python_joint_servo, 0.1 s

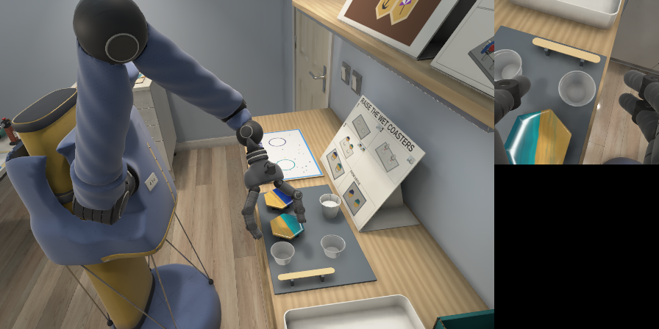R joints 157 17 -142 134 -78 18 -28, 591 -327 120, 25 -63 -73, -93 -37 0, 109, tips 0 -67 176, 15 65 178, -15 65 178. Torso joints 460. Base. Camera 574 -976 746, -7 83 -55, 100 2 -8
arm.servo_j([2.736, 0.297, -2.472, 2.344, -1.359, 0.315, -0.489])
arm.gripper.move(0.109)
arm.move_thumb(0.000, -0.067, 0.176)
arm.move_index(0.015, 0.065, 0.178)
arm.move_middle(-0.015, 0.065, 0.178)
torso.move(0.460)
base.move(0.000, 0.000, 0.000)

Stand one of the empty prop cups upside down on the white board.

arm.servo_j([2.706, 0.304, -2.482, 2.355, -1.354, 0.279, -0.465])
arm.gripper.move(0.088)
arm.move_thumb(0.000, -0.056, 0.176)
arm.move_index(0.015, 0.055, 0.178)
arm.move_middle(-0.015, 0.055, 0.178)
